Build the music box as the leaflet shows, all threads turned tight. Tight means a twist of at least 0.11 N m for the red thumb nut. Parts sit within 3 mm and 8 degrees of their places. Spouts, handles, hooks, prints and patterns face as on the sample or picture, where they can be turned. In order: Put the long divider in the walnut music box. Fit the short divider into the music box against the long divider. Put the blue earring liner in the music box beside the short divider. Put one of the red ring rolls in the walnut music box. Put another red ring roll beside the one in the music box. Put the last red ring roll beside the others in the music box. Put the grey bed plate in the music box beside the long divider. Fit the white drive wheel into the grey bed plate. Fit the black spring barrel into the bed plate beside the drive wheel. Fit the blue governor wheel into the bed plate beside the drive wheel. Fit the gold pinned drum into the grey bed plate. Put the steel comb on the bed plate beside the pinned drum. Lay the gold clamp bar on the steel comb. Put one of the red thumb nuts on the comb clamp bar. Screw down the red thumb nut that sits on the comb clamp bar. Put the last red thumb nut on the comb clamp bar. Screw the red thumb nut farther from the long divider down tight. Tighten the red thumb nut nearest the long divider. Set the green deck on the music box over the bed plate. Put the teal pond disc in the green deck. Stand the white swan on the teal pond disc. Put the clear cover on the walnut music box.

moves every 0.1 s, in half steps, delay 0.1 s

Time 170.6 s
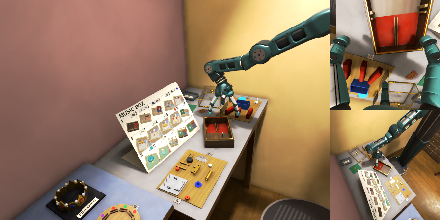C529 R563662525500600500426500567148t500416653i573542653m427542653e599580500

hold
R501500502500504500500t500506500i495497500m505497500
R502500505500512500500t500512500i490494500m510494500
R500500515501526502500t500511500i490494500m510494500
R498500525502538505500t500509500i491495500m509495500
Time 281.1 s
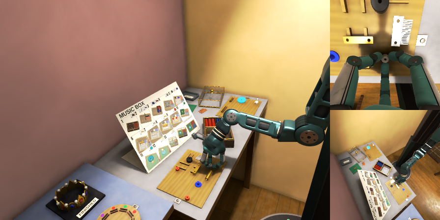C529 R532683443488599507588507547014t500485653i514508653m487508652e613628418

Rt500503499i496498498m503498499
Rt500506496i492496495m507496496
Rt500509495i489494493m510494494
R498496501t500507496i491495495m508496495
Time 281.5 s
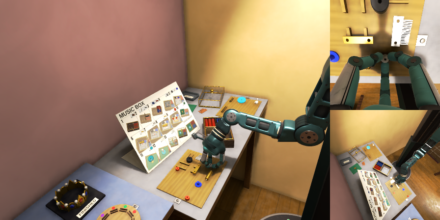C529 R532683443488599507588507547012t500486652i513507652m488507652e613629418

R500490500t500505497i494496496m505497496
R500476500m505497497
R500466500
R498458501
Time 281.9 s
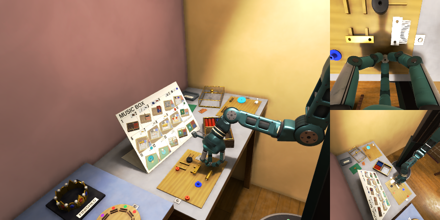C529 R532678443488599508588507547012t500486652i513508652m488507651e613628418

R500458500
R500466500
R500476500
R500488500
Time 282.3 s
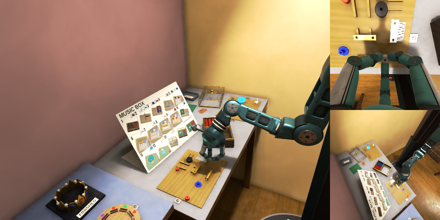C529 R532671443488599508588507547012t500486652i513508652m488507651e612628418

hold
hold
R502498512500498500500
R504494528500494500500
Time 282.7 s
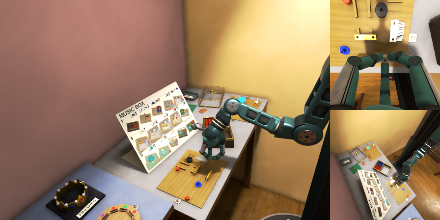C529 R532671443488599507588507547012t500486652i513508652m488507651e612628419

R507492548500486500500
R513490568500482500500
R516490584499478498500
R517492596499474498500
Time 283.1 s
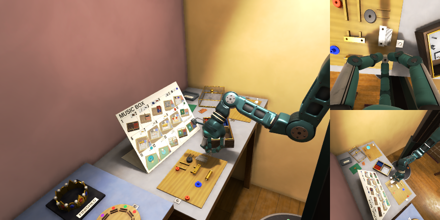C529 R534669457488599506582507557012t500486652i513508652m488507651e608627425

R518494600500472500500
R519498602500472500500
R518502600500472500500
R518506594502474499500
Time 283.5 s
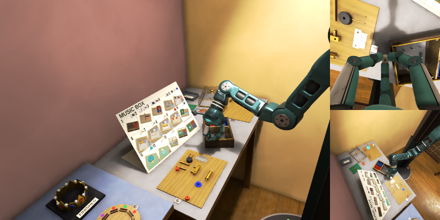C529 R538668478487599503568507573012t500486652i513508652m488507651e601621440

R514514578502478499500
R512520560500484500500
R507524536500490500500
R503524518
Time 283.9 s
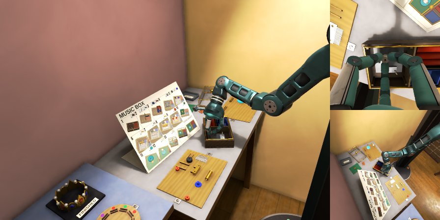C529 R541672491486599501559508581012t500486652i513508652m488507651e597615451

R500520506
R501514502
R500508500
hold
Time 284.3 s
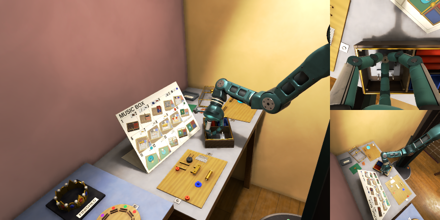C529 R541675492486599501558507581012t500486652i513508652m488507651e597614452

hold
hold
R501504497500498500500
R499508498
R499516498
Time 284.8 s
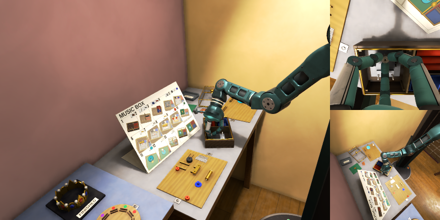C529 R541676492486599501558507581012t500486652i513508652m488507651e597614452

R500524500
R500524500
R500516500
hold
